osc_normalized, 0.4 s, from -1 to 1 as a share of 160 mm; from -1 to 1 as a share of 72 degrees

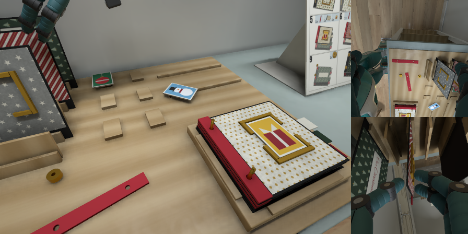R 572 68 165, -6 70 -71, -99 7 15, 14, tips 0 -16 145, 12 15 146, -12 15 147. L 289 343 355, 1 0 -100, 100 0 1, 126, tips 0 75 145, 12 -74 147, -12 -74 147. Base. Head -22 42. Camera 186 -31 245, 69 -28 -67, -37 -93 0

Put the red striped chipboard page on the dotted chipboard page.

[-0.002, 0.043, -0.044, 0.000, 0.000, 0.000, 0.78, 0.000, 0.000, 0.000, 0.000, 0.000, 0.000, 0.000, 0.000, 0.000, 0.000, 0.000, 0.000, 0.000, 0.000, 0.000, -1.00, 0.000, 0.000, 0.000, 0.000, 0.000, 0.000, 0.000, 0.000, 0.000, 0.000, 0.000, 0.000, 0.000, 0.000]
